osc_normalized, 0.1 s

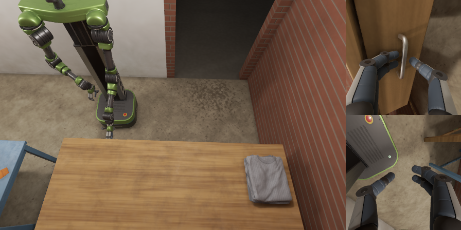R 173 -85 695, 25 -11 -96, 92 -29 27, 36, tips 0 -27 145, 12 26 146, -12 26 146. L 643 132 683, 92 -5 -39, -39 3 -92, 22, tips 0 21 145, 12 -18 146, -12 -18 146. Base. Camera 1217 686 2293, -46 2 -89, 3 100 0

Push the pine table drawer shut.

[0.003, 0.000, -0.001, 0.000, 0.000, 0.000, 0.42, 0.000, 0.000, 0.000, 0.000, 0.000, 0.000, 0.000, 0.000, 0.000, 0.003, 0.000, -0.003, 0.000, 0.000, 0.000, 0.58, 0.000, 0.000, 0.000, 0.000, -0.007, 0.003, 0.000, 0.000, 0.000, 0.000, 0.000, 0.000]
